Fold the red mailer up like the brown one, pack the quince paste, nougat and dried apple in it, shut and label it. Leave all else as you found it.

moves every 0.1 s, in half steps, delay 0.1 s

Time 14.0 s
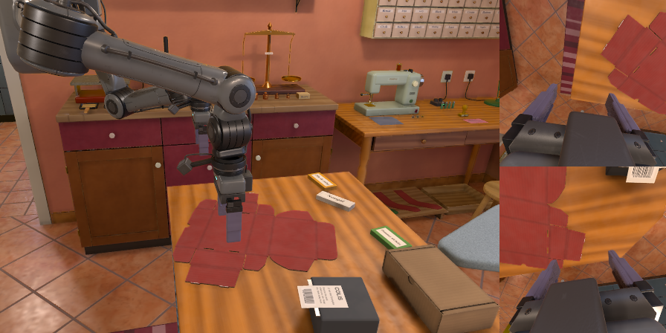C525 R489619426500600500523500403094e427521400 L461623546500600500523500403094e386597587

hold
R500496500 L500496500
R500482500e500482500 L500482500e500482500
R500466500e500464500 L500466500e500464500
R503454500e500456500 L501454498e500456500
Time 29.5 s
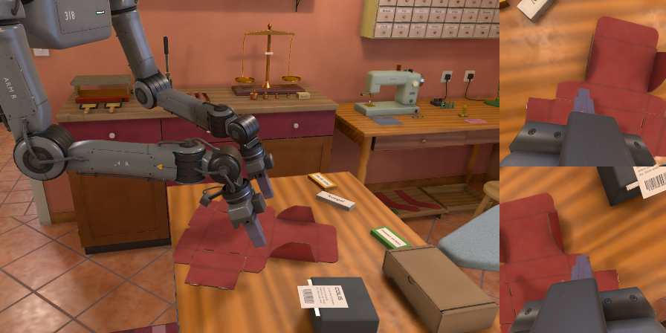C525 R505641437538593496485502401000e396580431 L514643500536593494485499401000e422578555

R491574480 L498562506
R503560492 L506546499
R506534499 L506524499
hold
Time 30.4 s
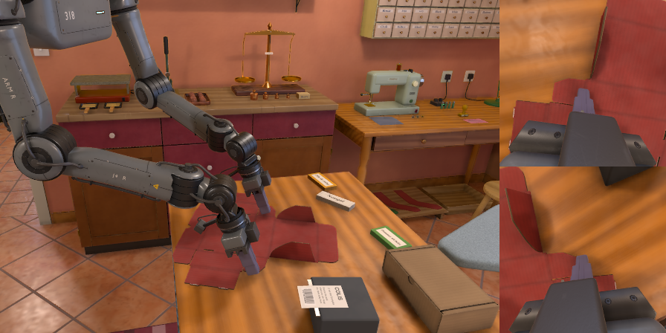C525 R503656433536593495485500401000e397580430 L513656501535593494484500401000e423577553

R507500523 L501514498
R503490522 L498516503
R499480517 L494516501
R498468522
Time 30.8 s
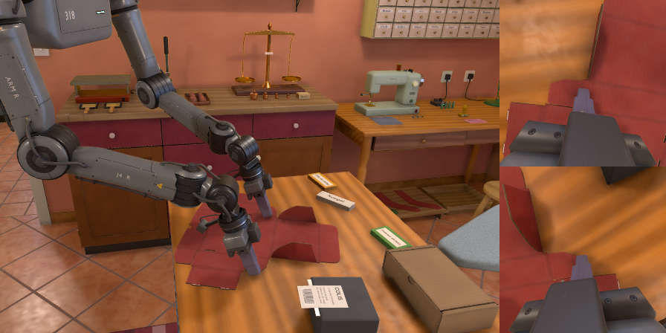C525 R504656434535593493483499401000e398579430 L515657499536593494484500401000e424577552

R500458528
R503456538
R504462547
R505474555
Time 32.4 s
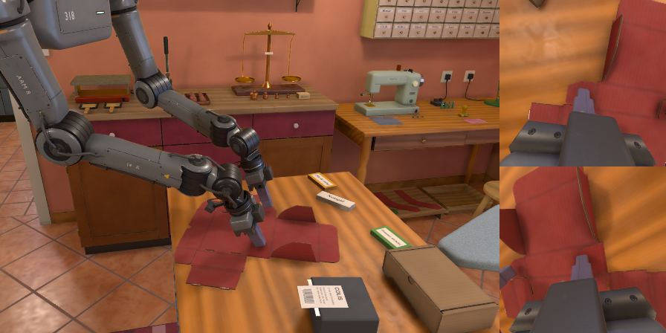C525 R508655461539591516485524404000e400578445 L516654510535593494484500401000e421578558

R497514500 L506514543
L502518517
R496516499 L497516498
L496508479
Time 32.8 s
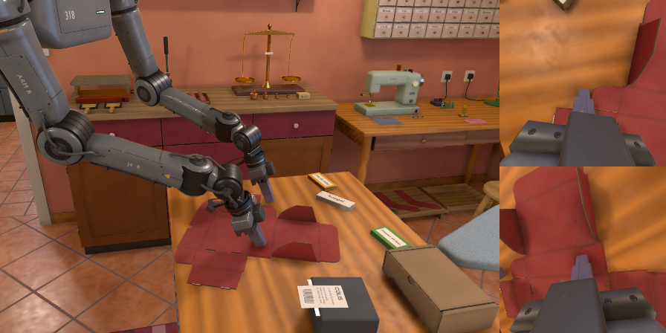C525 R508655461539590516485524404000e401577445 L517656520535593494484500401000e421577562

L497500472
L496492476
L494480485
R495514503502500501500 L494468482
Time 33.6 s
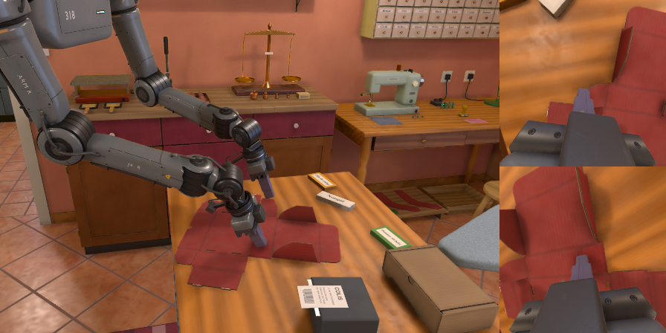C525 R509655461539590516485524404000e401577445 L517648513536593495484501401000e420578560

L486486440
L487502439496502502500
L488520442490502503500
L487538449483500502500
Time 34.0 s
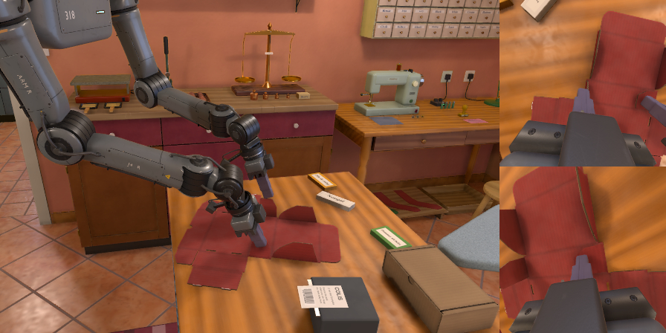C525 R509655461539590516485524404000e401577445 L515642501535593493484499401000e422578556

L488548460476498504500
L492554478475500506500
L495550491478500505500
L496532492485500503500
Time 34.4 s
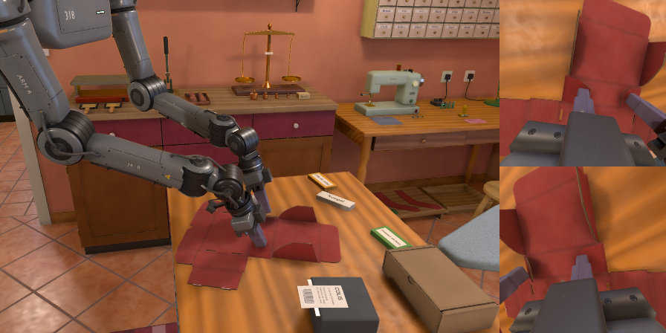C525 R509655461540590517485524404000e401577445 L513651491533592478484482403000e419578548

R495508503499500502500
R494476508496500502500 L497474498504500498500
R493436509492500504500 L497438495508500499500
R492410504491500505500 L492420497510500503500
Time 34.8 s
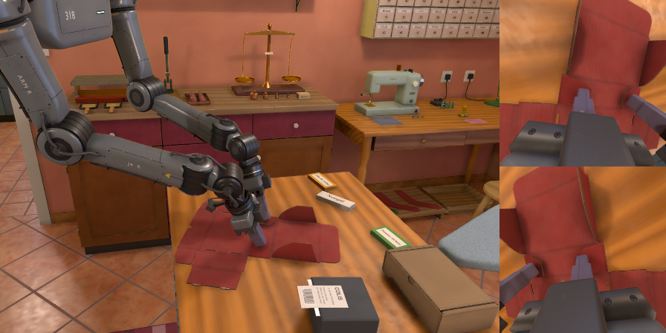C525 R508653461539591515484523404000e400578445 L513653490532591473484477404000e418578546

R481414492491500508500 L486424502512500504500
R446448478491498508500 L456452513511500506500
R416484464491498508500 L426480525512502507500
R401504457491500511500 L410500533512502507500
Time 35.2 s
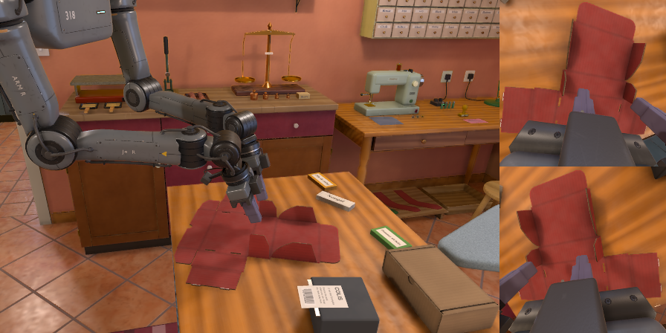C525 R502637460534593509484515402000e394579441 L508637491530593480485484402000e414579549

R405506452493500509500 L413506535511500506500
R407504454493498509500 L416506535511500506500
R404508454491500508500 L414508534511502506500
R408510455491500508500 L415514532511502506500
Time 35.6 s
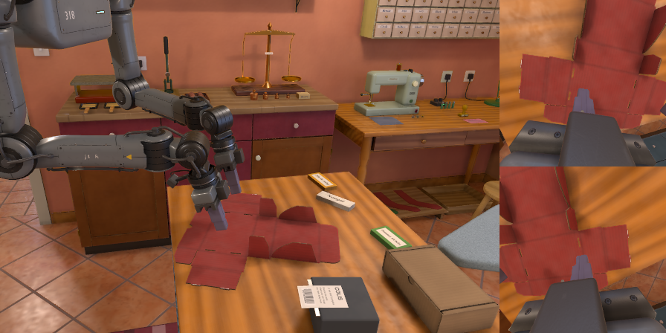C525 R480637450527596503484508402000e377580432 L488637499525596489484492402000e403580560

R411518457491498511500 L421526532511500506500
R430546462494500508500 L443548526509500505500
R454572471496500505500 L466568517
R481574485 L488568508502500501500e512500507
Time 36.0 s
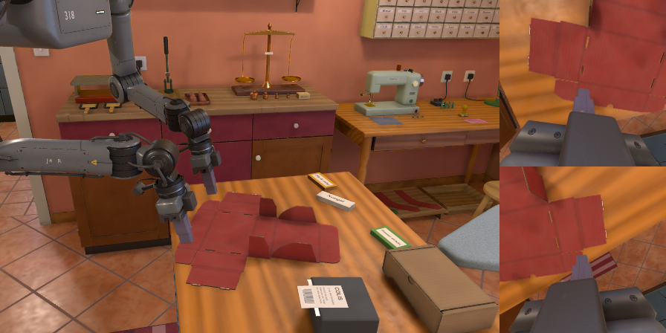C525 R462643441521598498484501401000e362578424 L472644505521598496484499401000e397578572

R502562494 L502556501
R507536498 L508530499
R503512500 L501510498
hold
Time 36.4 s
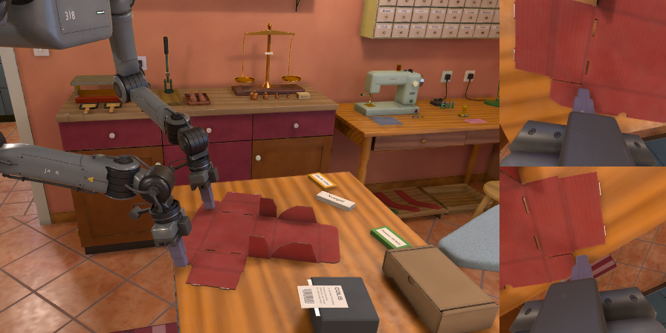C525 R460655439520598497484500401000e362578427 L471655506521598497484500401000e399578572

hold
hold
hold
R503500500 L504500498
R506502499497502500500 L508500499
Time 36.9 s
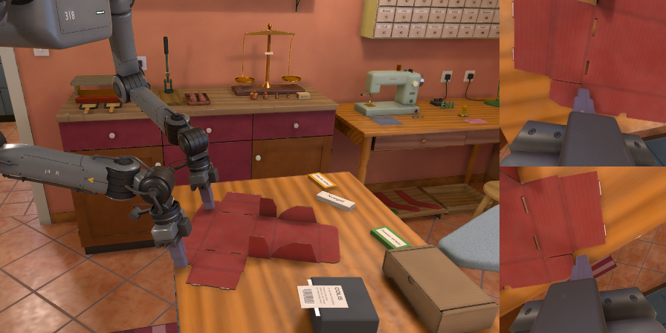C525 R460656438520598497484500401000e362578427 L471656506521598497484500401000e399578572

R506508499 L507506498
R503512502500500500500 L503514500
R502508517 L500516500
R504500527 L500514500
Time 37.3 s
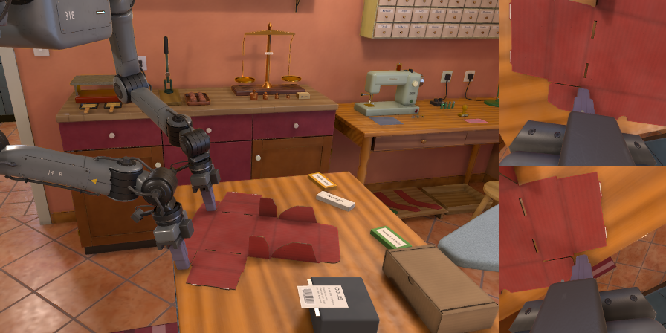C525 R461658439520598496484499401000e364579427 L472657506521598496484500401000e400579571

R503490518 L500514500502500501500
R502478514
R502466520
R503458525
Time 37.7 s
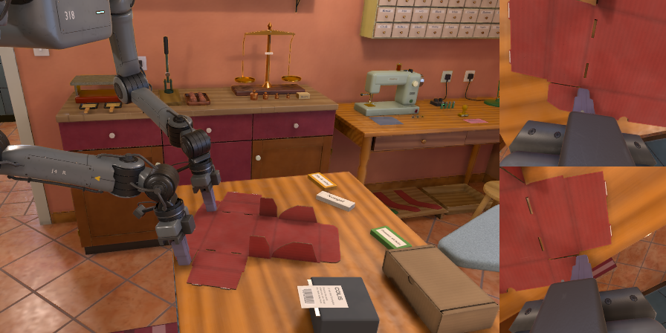C525 R461656441520598495483498401000e365579425 L472657506520598498484501401000e400579570

R504456537
R507460546
R508470555
R508484560
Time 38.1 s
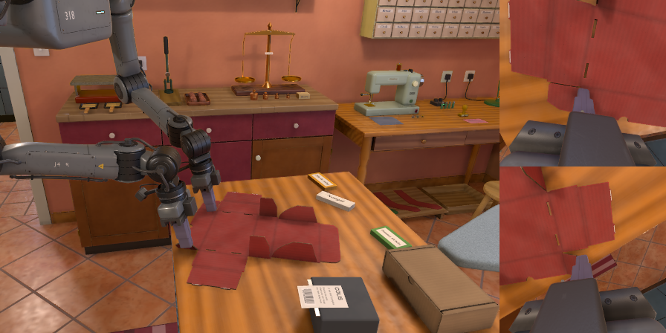C525 R462646447520598495484498401000e368579421 L472657506520598498484501401000e401579570

R508500560506500499500
R509516559510500497500
R509534553517500498500
R508544542524500496500 L497514500
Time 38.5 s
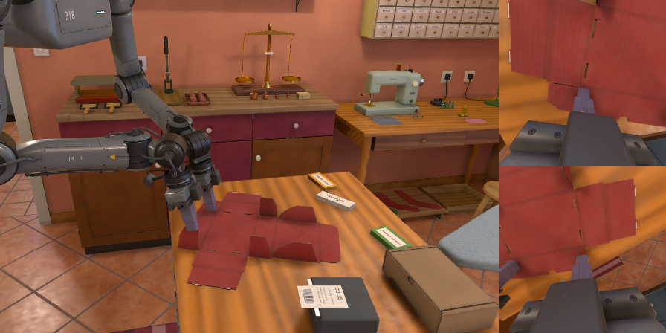C525 R464644461521598499484503401000e373580424 L472657506520598497484501401000e400579570

R503550525525500494500e464490597
R498550512524500496500e478486579 L498510506
R497534508515500497500e491490549 L502494530
R498520503 L507478562
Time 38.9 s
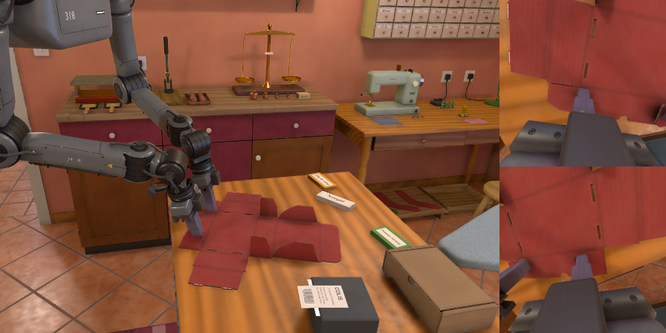C525 R466654468524596517484521404000e366578444 L472657506520598497484500401000e400579570

R498510503 L512480581
R499508502 L515494584
R499512502 L510508567
R499514502 L505516542
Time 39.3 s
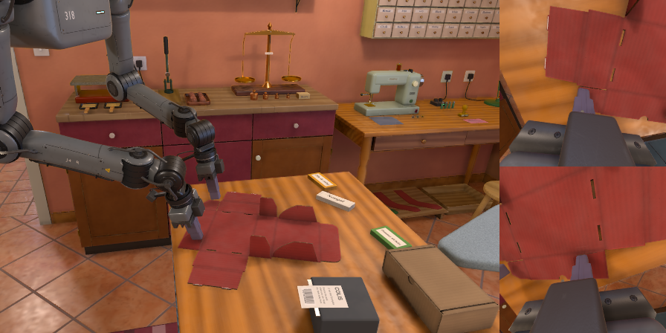C525 R466656468524595519484524404000e366578446 L474654522520598497484500401000e393577575

L503516515
L501512498
L497508482
L494502472
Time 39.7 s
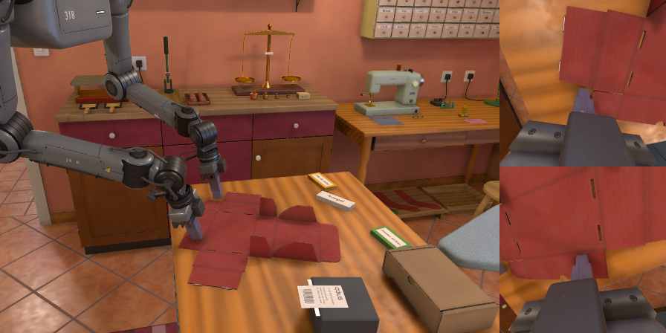C525 R466656468524595520484524404000e366578446 L475657526520598497484500401000e392577575

R499514502 L498490480
L498478486
L497466482
L494458475
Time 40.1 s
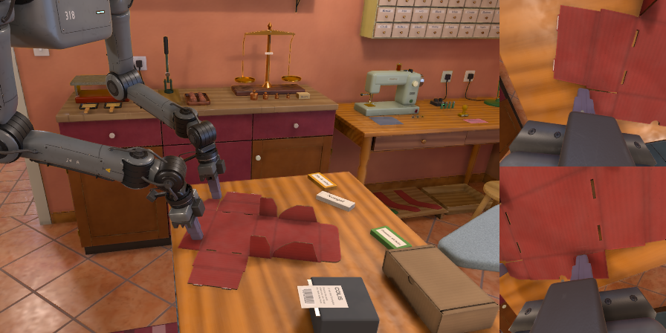C525 R466656468524595519484523404000e366578446 L475656524520598498484501401000e393577575

L493456464
L491460454
L490472446
L489486440
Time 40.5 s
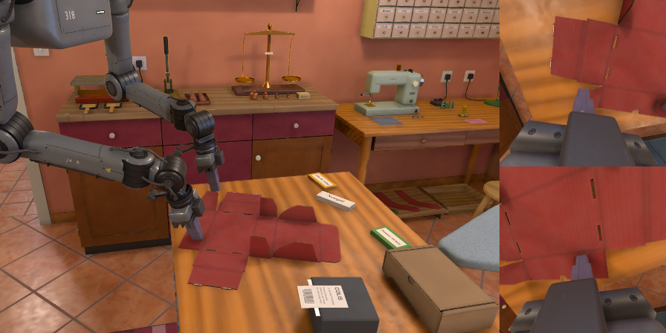C525 R466656468524595519484523404000e366578446 L474647519520598498484501401000e393578574

L487502439494500501500
L491512444490500500500
L492526450483500502500
L492536455476500504500
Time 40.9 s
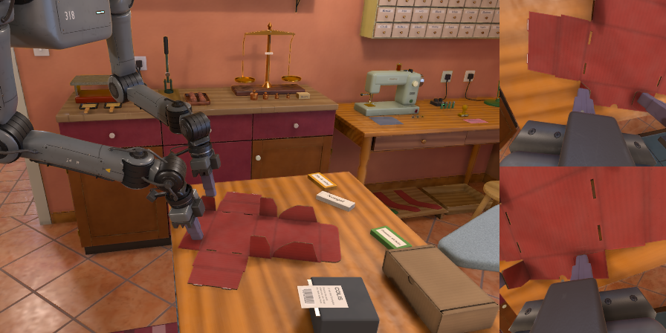C525 R466656468524595519484524404000e366578446 L472645505520598494484497401000e396579571

L494542469473500504500e462504449
L497542482473500504500e470502458
L498532493483500502500e486500476
R498508503 Le497500495
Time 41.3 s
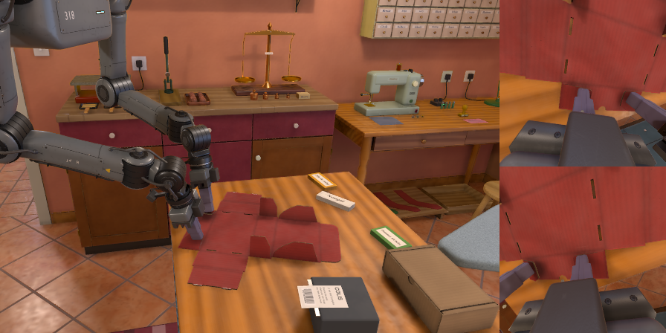C525 R466656468524595520484524404000e366578446 L471654497517596476484478404000e389580560

R499476504497500500500 L498474499504500498500
R501438508493500499500 L499438494510500500500
R506432505489502488500 L505416494511502506500
R508448499486504476500 L517418495511502512522
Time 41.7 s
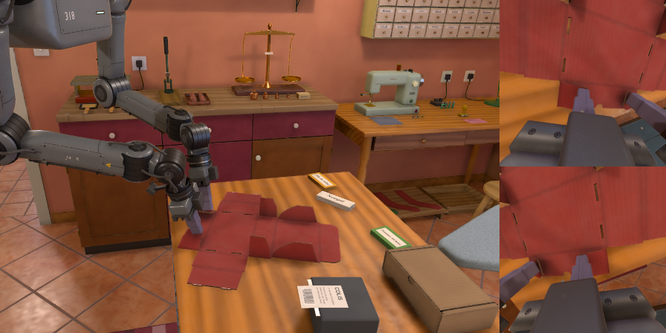C525 R466652469524595518484522404000e365578443 L470651497517595476484478404000e388580560

R504460498486504473500 L544450502513502516500
R502464497487504472522 L576480507515502517500
R501470493487502469500 L592496510513502516500
R493480487485502470500 L592504510512502514500
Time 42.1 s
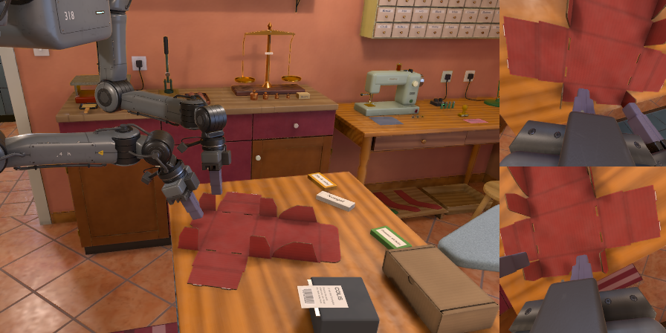C525 R467639469543590506485514402000e365579426 L480637497506599485484487402000e397580546

R484490482485504470500 L589508510512500514500
R481496479485504470500 L594506511513500513500
R477502474485504470500 L592506512513502513500
R474506474486504473500e478490483 L588508511511502512500
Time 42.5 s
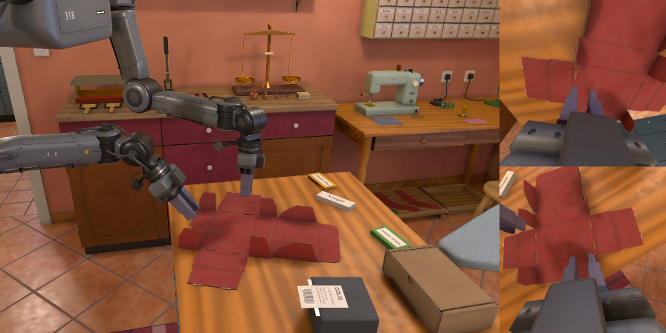C525 R464636465562578495485506401022e362577418 L500639498495600495485494401022e422577538

R479506478489502478500e484494488 L575506509510502510500
R486502486492502484500e487496494 L556504506507500508500
R492502494496502492500 L527502504505500504500
L506502502
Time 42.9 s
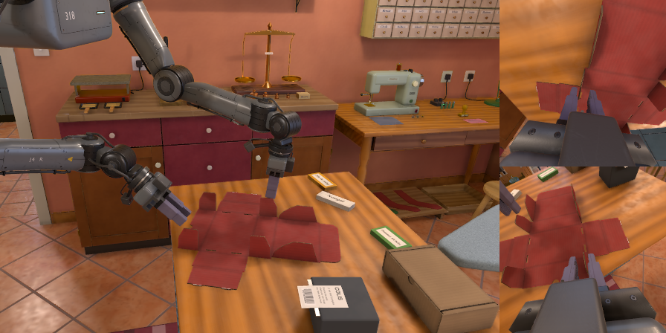C525 R459637460575565488483500401022e358576415 L517640500486599502484500401022e444566535

R500500500 L497504500500500500500
hold
R500506500 L500506500
R501532498498498499500 L502538501
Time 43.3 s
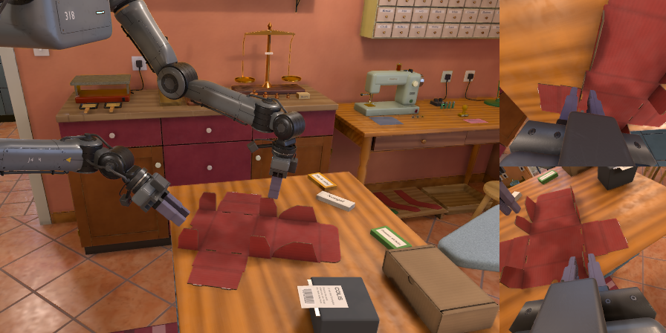C525 R459637460575565487483500401022e358575415 L518640501486599503484500401022e446565535

R502556497500496497500 L502570501498498499500
R502560494 L501570498
R499550494 L499552494
R500528497 L501526496
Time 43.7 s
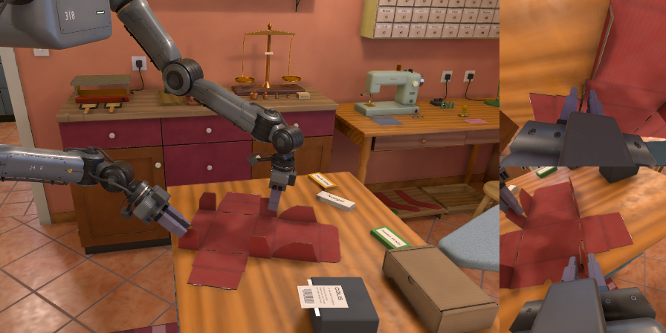C525 R459647459576564488485500401022e359576416 L518652501486599502485500401022e451561534

hold
L500500500
R500500500499500502485 L498500499500500500485
L500500500
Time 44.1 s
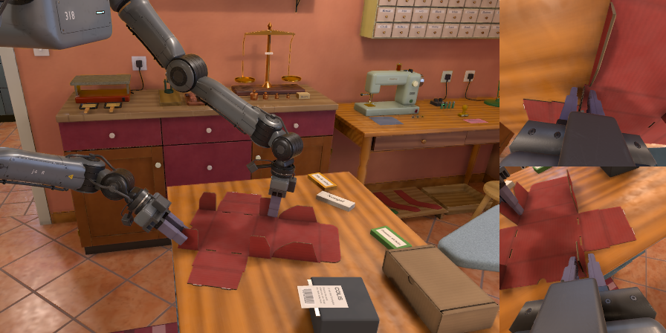C525 R459650459576564488485500401022e360576416 L518655500487599502485500401022e453559533

L500500500
hold
hold
hold
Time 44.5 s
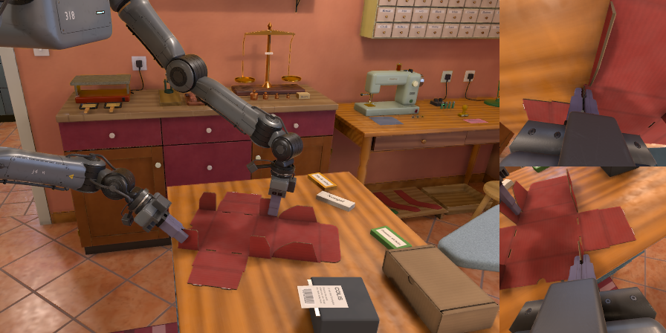C525 R459650459576564488485499401004e360576416 L518655500487599502485500401008e453559533

R500500500502500501500
R508502499503500515500
R515500497505500529500 L498498499500500497500
R520494498505500535500 L498494499498500486500
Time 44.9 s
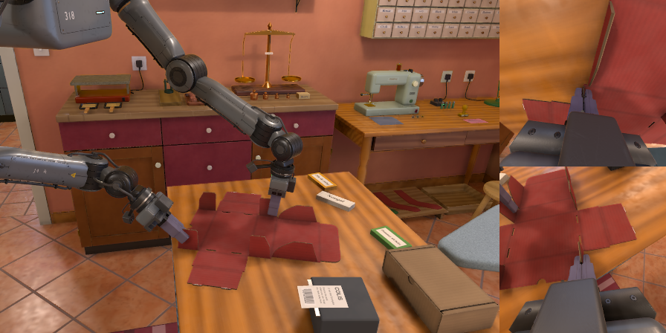C525 R460650459570570489485500401004e361577416 L518655500487599502485500401007e453559533

R516492500505498535500 L493492499496500476500
R516492502507500533500 L487492500495500471500
R522492502506500531500e535508507 L487488497495500465500
R524492502505500529500 L485488496493500464500
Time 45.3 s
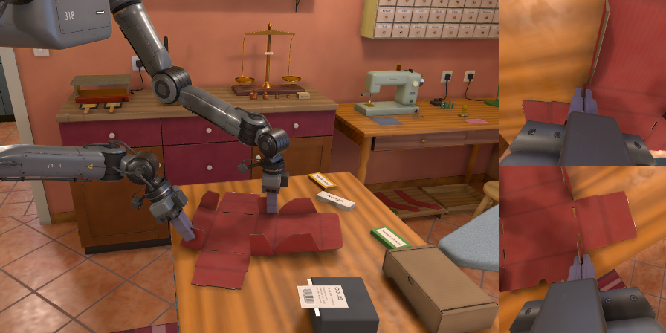C525 R464649458549587492484499401005e366578416 L517653500506600500485501401007e440569540

R527492501506500528500 L481490495492502465500
R533496503507500523500 L478490495492502465500
R539498503506500518500 L473492492492502465500
R542504502506500515500 L468496489492504468500
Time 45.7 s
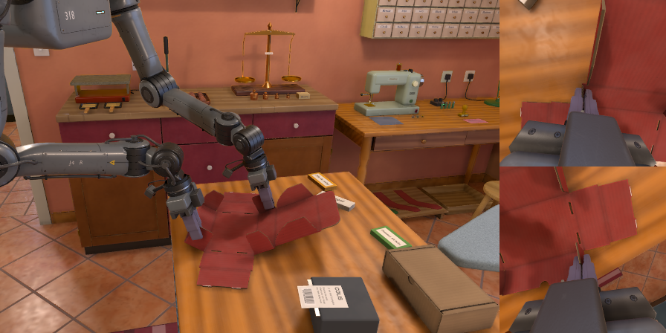C525 R468648457529596493485498401006e374580420 L515650502535594496486501401007e427576554

R545512505507500513500 L463498486492506468500
R543520507508500509500 L460502486491506470500e473500553
R536528506508500503500 L457506486490506474500e478498541
R528530507 L456512485493506477500
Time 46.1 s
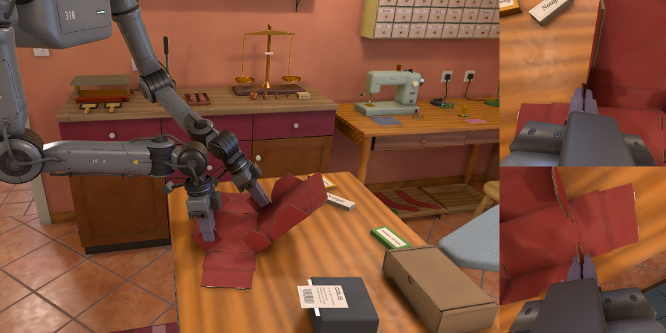C525 R476648456515599496486498401008e383581428 L512648503560580493487501401007e421576568

R523534506 L454520484493508477500
R516536505 L452526487493508479500
R505536504 L452534490494508482500
R496534502 L455544492496508492500
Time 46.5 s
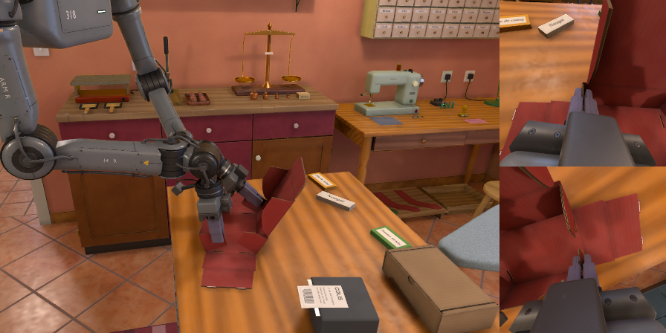C525 R481649456514599498486500401008e387580432 L509648503576564491488500401007e417576571

L454550494
R488532503499504494500 L461550494
L463550496503506510500
hold
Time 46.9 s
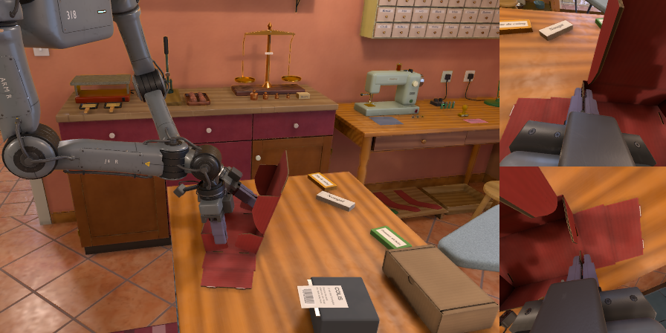C525 R483649455516599498486500401007e387580433 L506649503581557489487499401008e414577571

hold
hold
R490526503498498499500 L488524498503500502500
R499526502498492499500 L489522501503494500500
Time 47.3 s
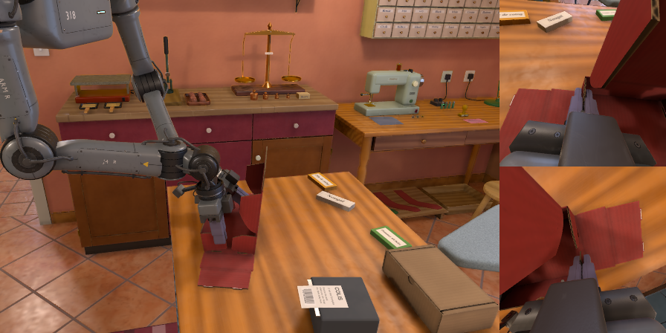C525 R482650455517599498486501401006e387580433 L504652503579560488486499401007e414577571

R507524501500490497500 L489520501501492498496
R511522499500492497500 L489520504501492496500
L488520506502496494497
hold
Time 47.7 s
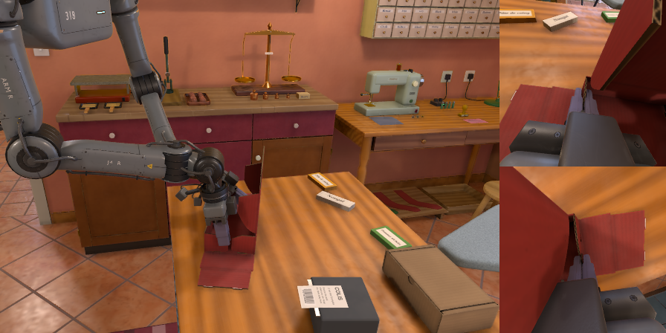C525 R485651455516599499493500400005e389580434 L503652503580559493493499400007e413578568

R494512501500500497500
hold
hold
R496502502500500500500 L496502502500500500500
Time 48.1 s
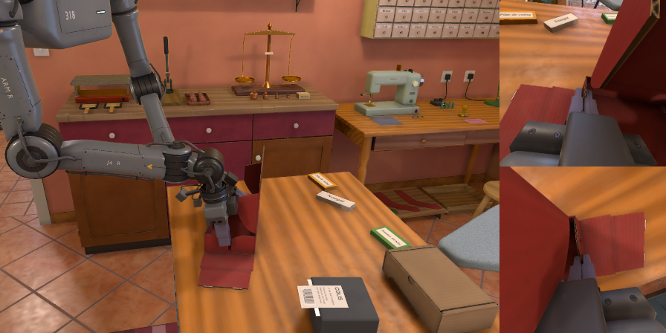C525 R485651455517598499494500400005e389580434 L503652503581558494493499400006e413578567

hold
hold
R497504500 L498502499
hold
R497508500 L498506499
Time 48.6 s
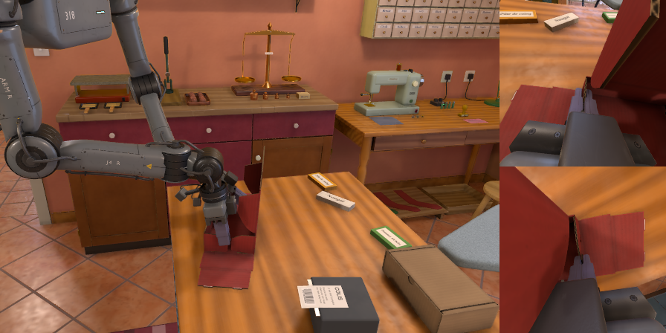C525 R485651455517598499494500400004e389580434 L503652503580559494493499400006e413578567

R496514499500502500500 L496514502
R494516498 L496516502
R493516499499502502500 L495518503501500498500
hold
hold
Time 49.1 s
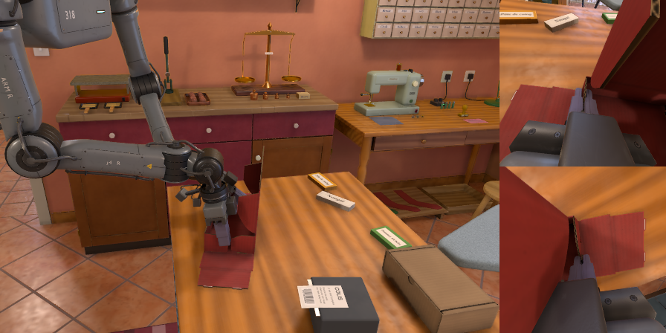C525 R485651455517598499493500400004e389580434 L503652503581558494493499400006e412578567

R497502500
hold
R497502500
hold
R497502500500500500516
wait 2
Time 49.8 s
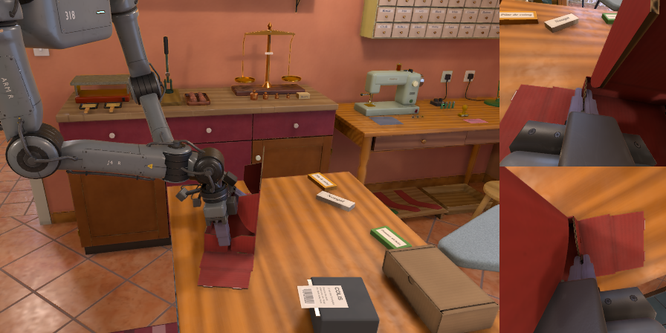C525 R485651455517599499493500400004e390580433 L503652503581558494493499400006e412578567

hold
R496500499500502500540
R487488500504510498540
R479472501505522497540
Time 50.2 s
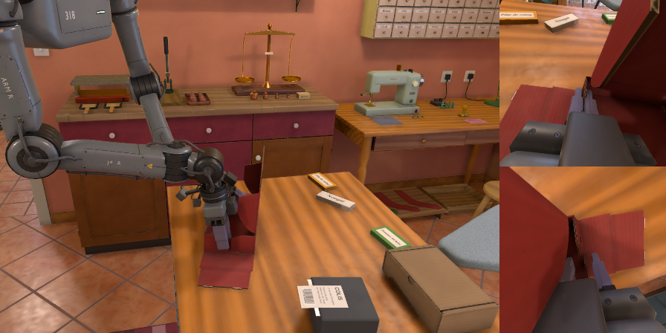C525 R484651455517599499491500400042e390580433 L503652503581558494493499400006e412578567

R476458501508532496540
R479448504509534495533
R485442509511536496500
R494440513511536496500
